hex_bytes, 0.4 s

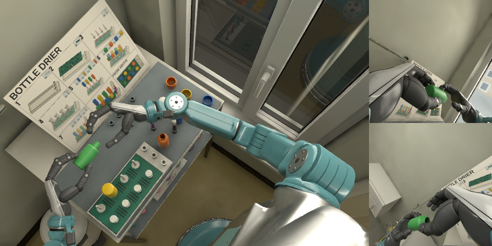R -216 795 267, -59 5 -81, -79 -26 56, 46, tips 15 16 125, 22 77 126, 4 77 125. L -264 802 196, 58 5 81, 77 27 -57, 30, tips 15 -23 124, 21 -67 125, 4 -69 125. Base. Camera 1035, 1 93 36, 100 -1 0

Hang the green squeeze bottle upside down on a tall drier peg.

7BF7326E99044BF7E38208008008007F47FE8008008008007E28BE86662E559903D8F800800800800800800800800800800800800
